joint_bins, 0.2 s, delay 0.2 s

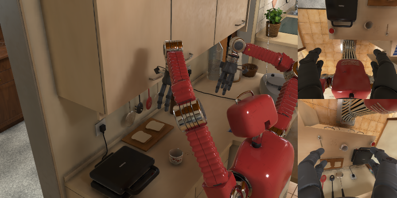R joints 8 123 28 104 -34 96 111, 329 -337 486, 9 31 -95, -20 94 29, 115, tips 18 -66 147, 18 65 147, -18 65 147, -18 -65 147. L joints 158 7 -121 64 -25 107 -42, 397 39 579, 0 0 -100, 0 -100 0, 126, tips 18 74 147, 18 -74 147, -18 -74 147, -18 74 147. Torso joints 506. Camera -298 1122 1325, 53 -69 -50, -80 -59 -2

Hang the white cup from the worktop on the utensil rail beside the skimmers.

164 101 88 143 119 119 110 231 128 119 127 128 142 126 128 142 126 128 114 126 128 128 128 128 128 128 128 255 128 128 128 128 128 128 128 128 128 128 128 128 128
